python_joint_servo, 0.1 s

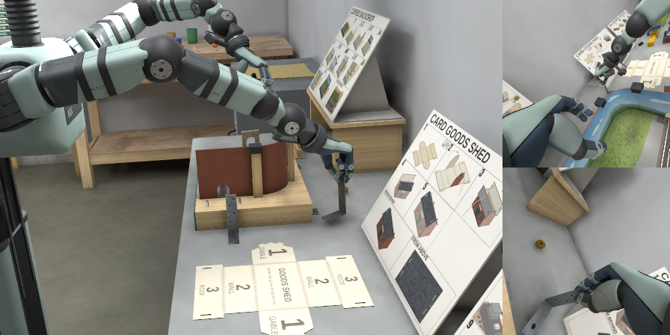R joints 107 1 18 56 3 -6 -30, 728 -98 105, 20 -3 -98, 90 40 17, 0, tips 12 34 105, 20 44 105, 5 45 105, -8 32 49. L joints 120 47 73 98 50 -15 -48, 546 140 261, -13 -28 -95, -91 42 0, 43, tips 12 -11 104, 20 -67 105, 5 -68 106, -8 -34 55. Torso joints 782. Base. Camera 490 -1288 590, 3 94 -35, 100 -5 -5
right.servo_j([1.871, 0.013, 0.313, 0.973, 0.051, -0.106, -0.516])
right.gripper.move(0.000)
right.move_thumb(0.012, 0.034, 0.105)
right.move_index(0.020, 0.044, 0.105)
right.move_middle(0.005, 0.045, 0.105)
right.move_ring(-0.008, 0.032, 0.049)
left.servo_j([2.092, 0.822, 1.267, 1.708, 0.871, -0.265, -0.841])
left.gripper.move(0.043)
left.move_thumb(0.012, -0.011, 0.104)
left.move_index(0.020, -0.067, 0.105)
left.move_middle(0.005, -0.068, 0.106)
left.move_ring(-0.008, -0.034, 0.055)
torso.move(0.782)
base.move(0.000, 0.000, 0.000)

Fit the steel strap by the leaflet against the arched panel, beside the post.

right.servo_j([1.887, 0.019, 0.314, 0.982, 0.043, -0.115, -0.520])
right.move_thumb(0.014, 0.046, 0.100)
right.move_index(0.019, 0.038, 0.104)
right.move_middle(0.005, 0.039, 0.102)
left.servo_j([2.093, 0.823, 1.267, 1.709, 0.871, -0.264, -0.841])
left.gripper.move(0.044)
left.move_index(0.020, -0.066, 0.105)
